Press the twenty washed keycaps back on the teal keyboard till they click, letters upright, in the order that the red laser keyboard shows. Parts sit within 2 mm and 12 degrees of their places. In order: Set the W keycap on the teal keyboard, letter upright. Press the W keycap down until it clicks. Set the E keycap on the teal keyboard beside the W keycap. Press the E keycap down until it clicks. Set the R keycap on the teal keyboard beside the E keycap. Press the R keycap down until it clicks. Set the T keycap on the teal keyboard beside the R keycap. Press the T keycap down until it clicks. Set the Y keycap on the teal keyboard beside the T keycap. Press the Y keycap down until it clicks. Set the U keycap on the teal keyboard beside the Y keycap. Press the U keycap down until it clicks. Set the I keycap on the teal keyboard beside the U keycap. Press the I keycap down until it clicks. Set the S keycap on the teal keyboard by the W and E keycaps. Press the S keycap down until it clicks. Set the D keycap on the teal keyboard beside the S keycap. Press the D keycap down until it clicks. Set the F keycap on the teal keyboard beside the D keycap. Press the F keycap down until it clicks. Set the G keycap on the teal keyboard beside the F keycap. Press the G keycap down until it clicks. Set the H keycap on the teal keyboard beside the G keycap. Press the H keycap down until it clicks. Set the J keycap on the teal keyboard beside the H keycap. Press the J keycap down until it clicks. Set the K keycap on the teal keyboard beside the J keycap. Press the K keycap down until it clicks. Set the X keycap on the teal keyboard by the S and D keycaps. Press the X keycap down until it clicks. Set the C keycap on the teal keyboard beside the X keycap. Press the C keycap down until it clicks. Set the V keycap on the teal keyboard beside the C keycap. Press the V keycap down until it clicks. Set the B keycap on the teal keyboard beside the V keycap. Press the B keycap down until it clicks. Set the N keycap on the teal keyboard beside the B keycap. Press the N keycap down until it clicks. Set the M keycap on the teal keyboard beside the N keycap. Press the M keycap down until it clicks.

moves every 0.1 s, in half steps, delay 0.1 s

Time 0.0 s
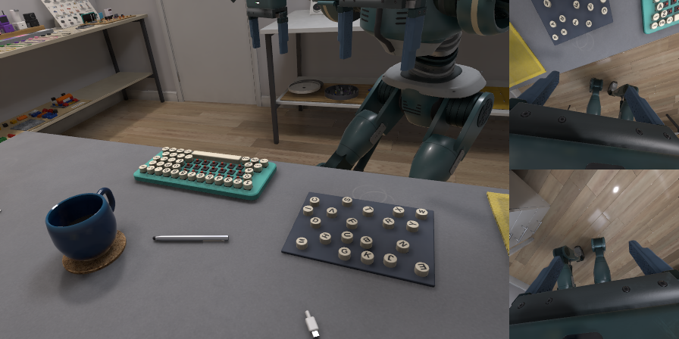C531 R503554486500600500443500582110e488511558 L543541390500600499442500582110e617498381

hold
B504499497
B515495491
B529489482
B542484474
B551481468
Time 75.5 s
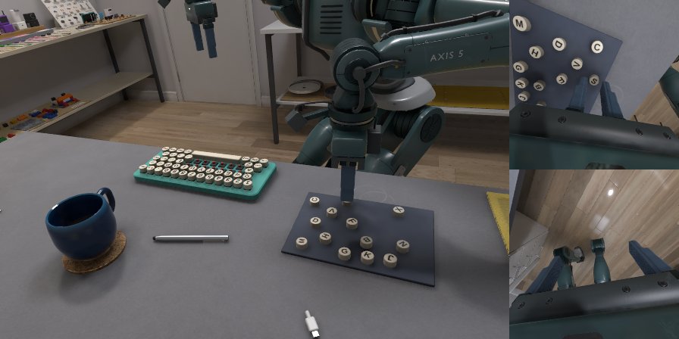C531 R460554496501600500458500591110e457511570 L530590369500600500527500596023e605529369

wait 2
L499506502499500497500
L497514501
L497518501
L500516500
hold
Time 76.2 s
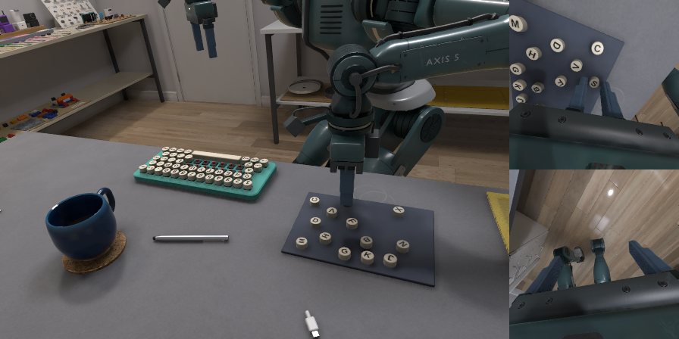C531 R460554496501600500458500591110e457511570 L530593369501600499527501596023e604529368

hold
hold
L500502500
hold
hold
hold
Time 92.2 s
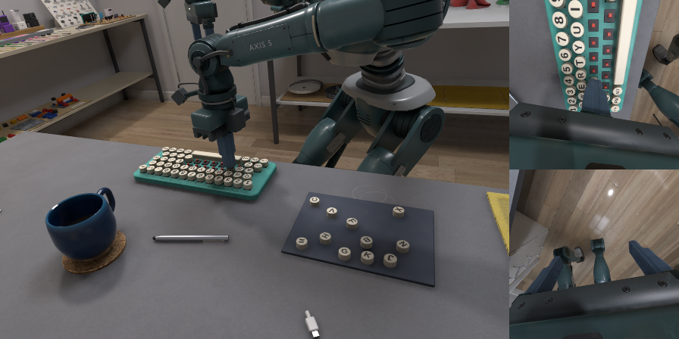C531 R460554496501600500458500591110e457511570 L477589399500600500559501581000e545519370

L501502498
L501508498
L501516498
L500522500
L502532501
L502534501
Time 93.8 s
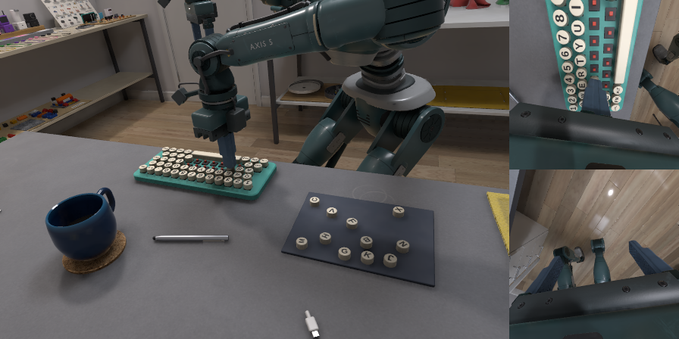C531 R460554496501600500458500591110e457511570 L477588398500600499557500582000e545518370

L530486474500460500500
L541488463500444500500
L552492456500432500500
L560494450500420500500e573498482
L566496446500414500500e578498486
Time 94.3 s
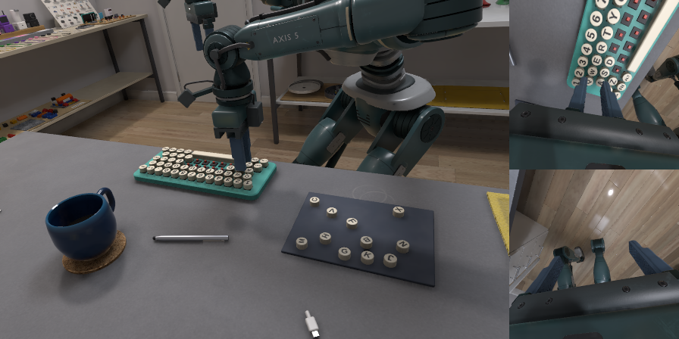C531 R460554496501600500458500591110e457511570 L486585390500600500520501598023e557518366

L567498444500412500500
L567500444501412498500
L567500444501412498500
L567500444500412500500
L567502442498412499500
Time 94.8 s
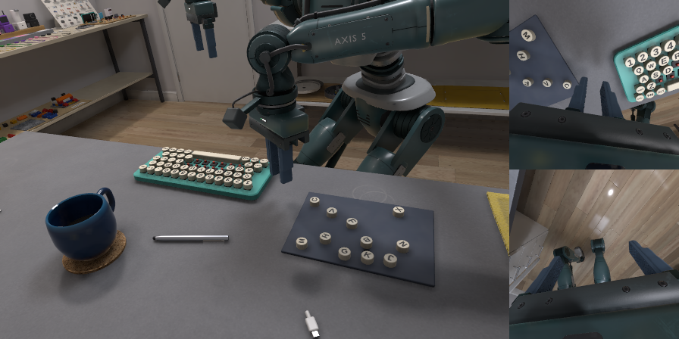C531 R460554496501600500458500591110e457511570 L504584376500600500443500583023e578520364

L565504443500414500500
L562508446500418500500
L558514452500424500500
L549516459501434498500
L541518465501446498500
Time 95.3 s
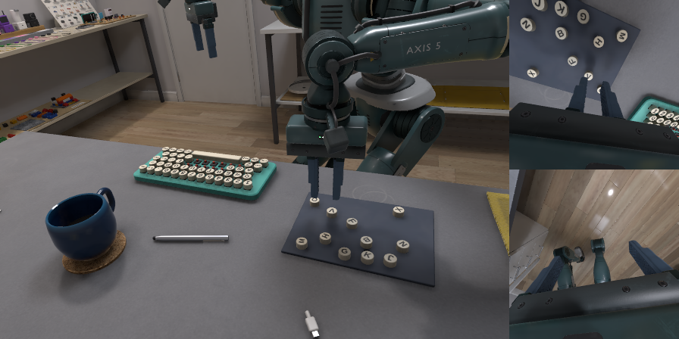C531 R460554496501600500458500591110e457511570 L521586361499600499402499520023e596526366

L530516474500458500500
L523514482498470499500
L512510489498482499500
L506508494500492500500
hold
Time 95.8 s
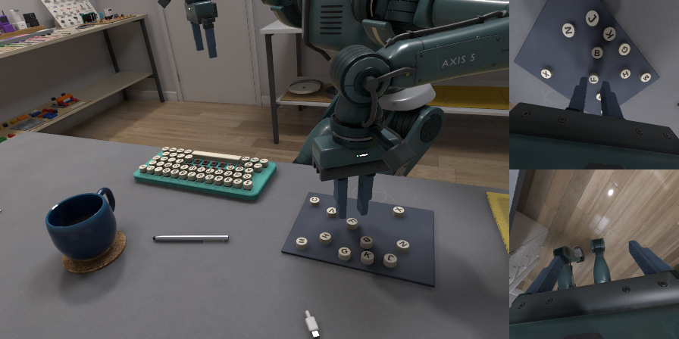C531 R460554496501600500458500591110e457511570 L529590355500600499401500485023e602528368

hold
L500500500500500500500
hold
L500502500
L499508502
L499514502
L499516502
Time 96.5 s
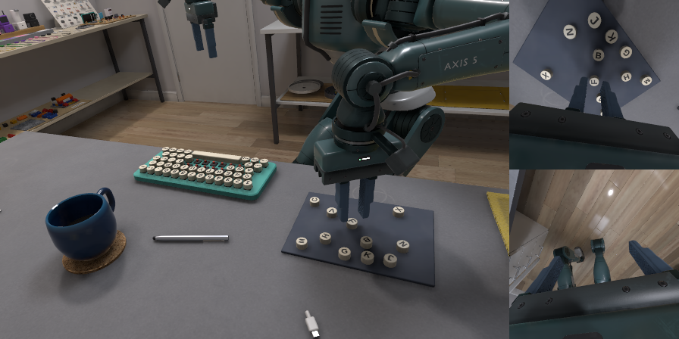C531 R460554496501600500458500591110e457511570 L529591355500600499401500483023e603528368

L500514500
L498508499
L500504500
hold
hold
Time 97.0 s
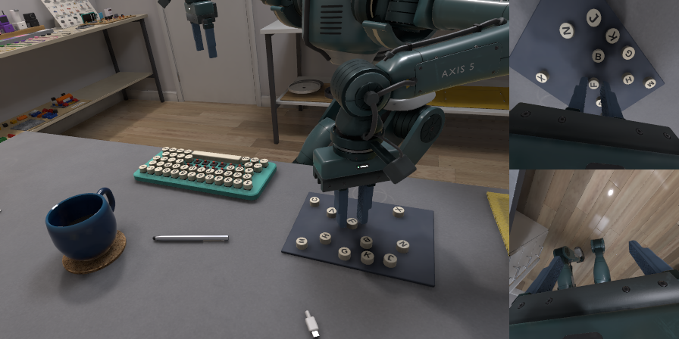C531 R460554496501600500458500591110e457511570 L529594355500600499401500483023e602528368

L500500500500500500477
hold
hold
hold
hold
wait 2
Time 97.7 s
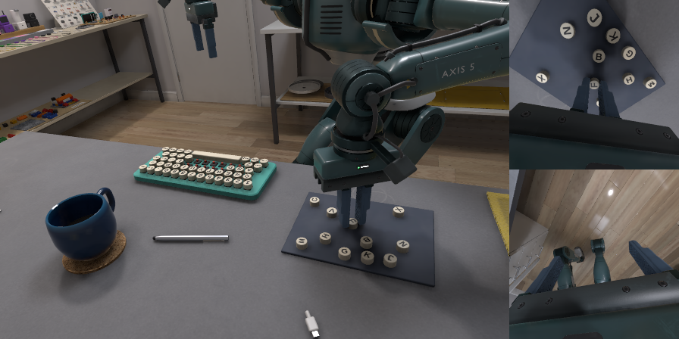C531 R460554496501600500458500591110e457511570 L529594355500600499401500483015e602528368

hold
L500484500
L497468501
L492462506500508500500
L486466512500520500500
L472470522500534500500
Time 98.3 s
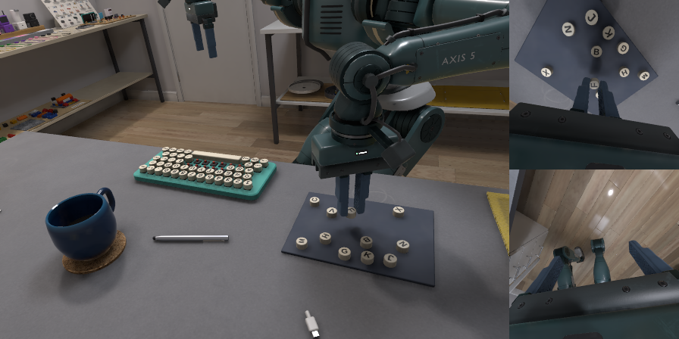C531 R460554496501600500458500591110e457511570 L528588356500600499401500487015e602528368

L458474533500548500500e463482490
L446484543500564500500e451478488
L440490550500574500500e443472488
L435496552500580500500
L431498555500582500500
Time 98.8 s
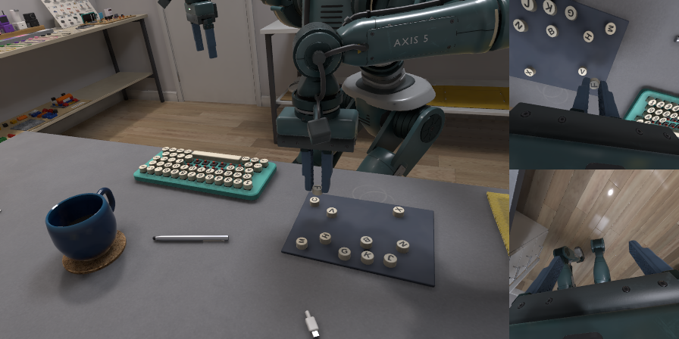C531 R460554496501600500458500591110e457511570 L515583366500600499408500540015e592523365

L431502555500584500500
L431500557501586503500
L431500555502584501500
L430500555500584500500e415484508
L429500557500586500500e416484513
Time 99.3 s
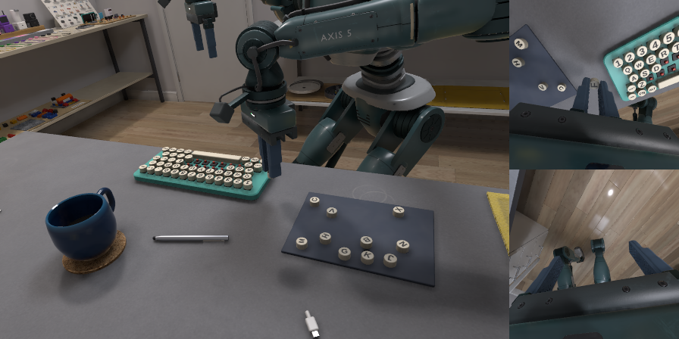C531 R460554496500600500458500591110e457511570 L496583381500600500463500593015e571519364

L431502555499584502500e421490516
L436506553499580502500e424496519
L440506548500574500500e430500521
L448508542500564500500e441502521
L457510534500552500500e452506518
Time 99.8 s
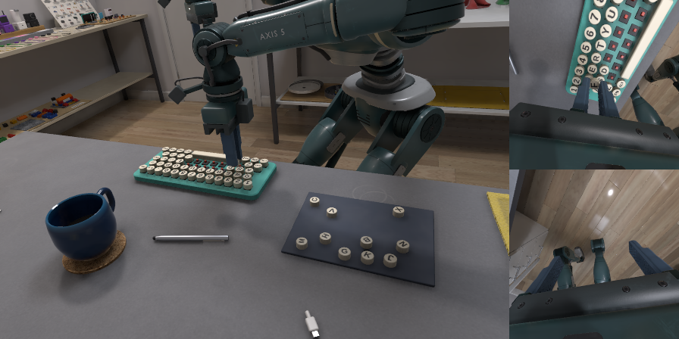C531 R460554496500600500458500591110e457511570 L479584395500600500534500594015e550516369

L469510526500538500500e463504515
L477510518500528500500
L486506510502516501500
L492502506501508503500
L497502503499504502500
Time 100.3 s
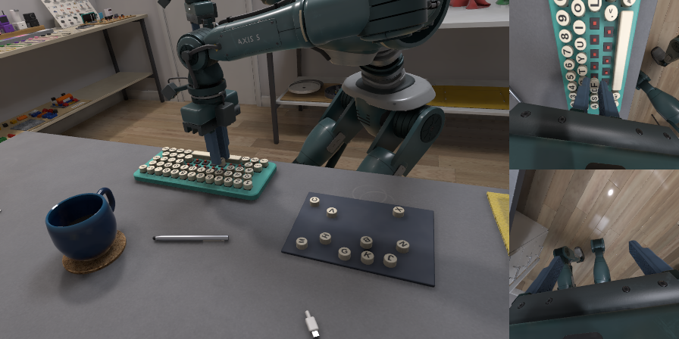C531 R460554496501600500458500591110e457511570 L473586400500600500559500581015e541518372

hold
hold
hold
L503508499501500498500
L503516499
L501518498
